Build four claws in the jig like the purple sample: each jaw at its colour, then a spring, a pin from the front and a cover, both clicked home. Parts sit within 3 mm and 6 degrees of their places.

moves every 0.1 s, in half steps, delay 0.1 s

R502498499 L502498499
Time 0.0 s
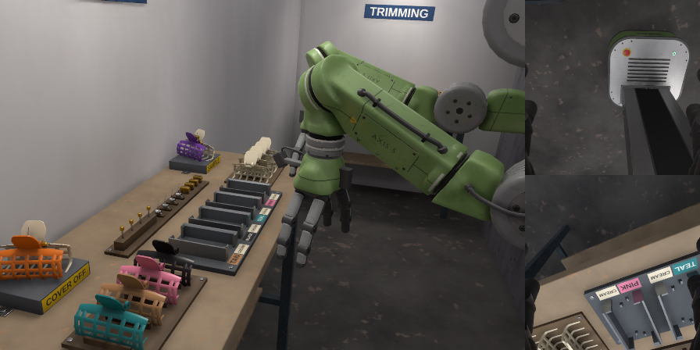C521 R535591502500600500439500420126t518426647i518574647m482574647r482426647e603544468 L525591409500600500561500579126t518574647i518426647m482426647r482574647e584554367

R502494499 L502494499
R502482499e500482500 L502482499e500482500
R502470499e500470500 L502470499e500470500
R502468499e500468500 L502468499e500470500
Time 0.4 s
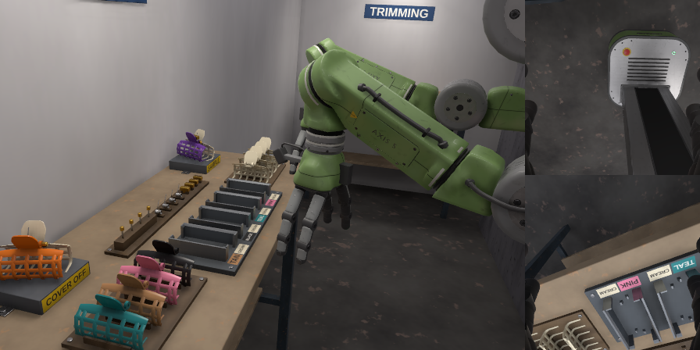C521 R535588502500600500439500420126t518426647i518574647m482574647r482426647e603542468 L524588409500600500561500579126t518574647i518426647m482426647r482574647e584552368

R504480499e500480500 L504480499e500482500
L502492499
hold
hold
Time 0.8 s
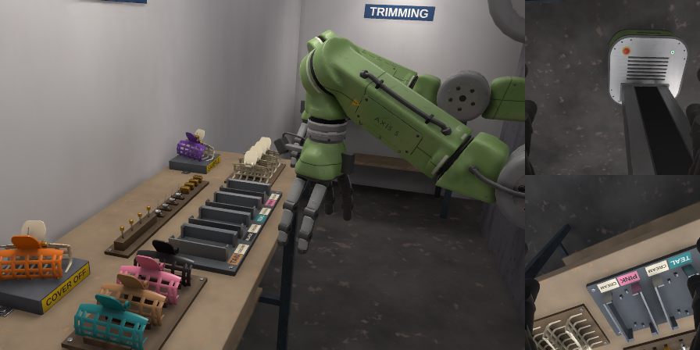C521 R536585502500600500439500420126t518426647i518574647m482574647r482426647e603538468 L525585409500600500561500579126t518574647i518426647m482426647r482574647e584548367

hold
hold
B503497504
B510490514
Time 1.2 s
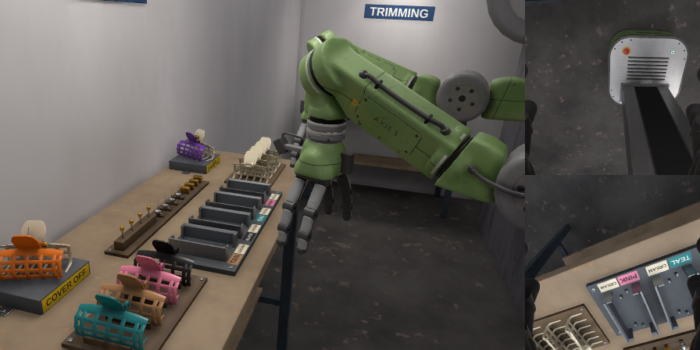C521 R536585502500600500439500420126t518426647i518574647m482574647r482426647e603538468 L524585409500600500561500579126t518574647i518426647m482426647r482574647e584548368

B520480528
B530471540
R498506513 B537464549
B542459556
